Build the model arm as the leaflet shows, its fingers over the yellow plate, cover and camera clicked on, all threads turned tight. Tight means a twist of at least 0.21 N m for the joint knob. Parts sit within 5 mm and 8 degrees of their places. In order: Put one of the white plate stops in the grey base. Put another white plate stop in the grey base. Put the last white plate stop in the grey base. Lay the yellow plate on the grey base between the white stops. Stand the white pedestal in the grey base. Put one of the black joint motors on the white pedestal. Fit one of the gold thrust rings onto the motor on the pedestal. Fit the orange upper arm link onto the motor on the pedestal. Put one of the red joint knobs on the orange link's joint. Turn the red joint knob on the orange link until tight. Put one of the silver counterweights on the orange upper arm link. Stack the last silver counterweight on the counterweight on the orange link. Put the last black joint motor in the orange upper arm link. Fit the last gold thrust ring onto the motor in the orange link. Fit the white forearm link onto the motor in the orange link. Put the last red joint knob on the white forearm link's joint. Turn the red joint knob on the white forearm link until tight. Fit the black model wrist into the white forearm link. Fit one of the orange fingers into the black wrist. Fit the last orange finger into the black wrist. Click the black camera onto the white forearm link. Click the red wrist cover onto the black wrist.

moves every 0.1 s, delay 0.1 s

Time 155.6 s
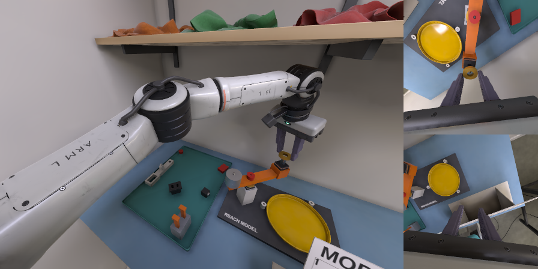C533 R592554263500600499551499414040e627511202 L575579338530594517450500586039e485522302

L500505500
L500506499
L499505500
L500501500500499500500
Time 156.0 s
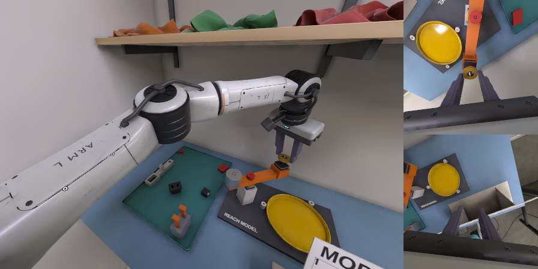C533 R592554263500600499551499414040e627511202 L575581337530594517450500587039e484523302

L500499500
hold
L500501500
L500505500
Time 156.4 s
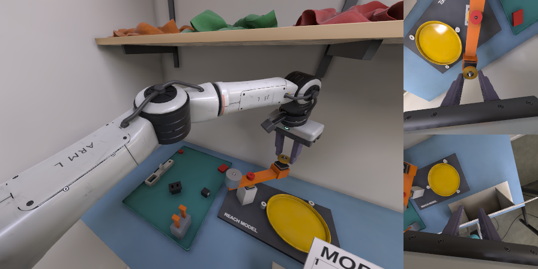C533 R592554263500600499551499414040e627511202 L575581338530594517449500586039e484523302

L500510500
L500511500
L500509500
L500505500
